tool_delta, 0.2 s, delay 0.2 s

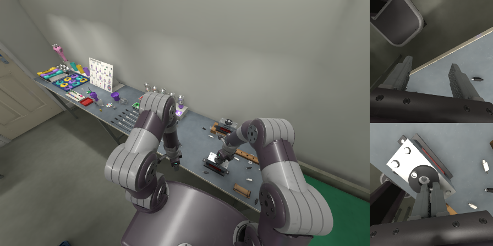R 236 740 329, 0 100 -1, 88 1 47, 8. L -63 738 307, 0 100 0, -31 0 95, 70. Base. Camera 867, 0 76 65, 100 0 0

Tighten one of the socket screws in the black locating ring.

R499499500500500500510 L500500500500500500500 B500500500
